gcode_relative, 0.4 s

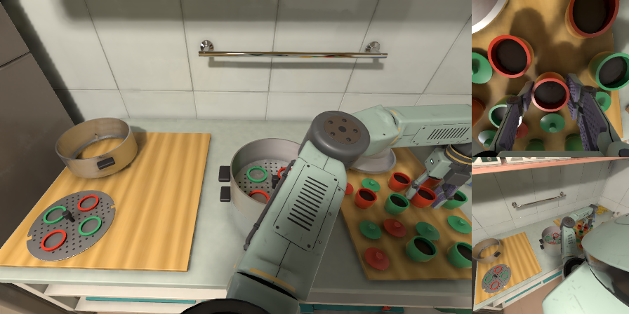R 550 -571 51, 0 0 -100, -44 -90 0, 49. Base. Camera 238 -10 559, 72 -9 -69, -12 -99 0

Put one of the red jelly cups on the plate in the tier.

G91 G1 X6.1 Y32.0 Z64.5 A0.2 B-0.1 C-2.6 S43.6
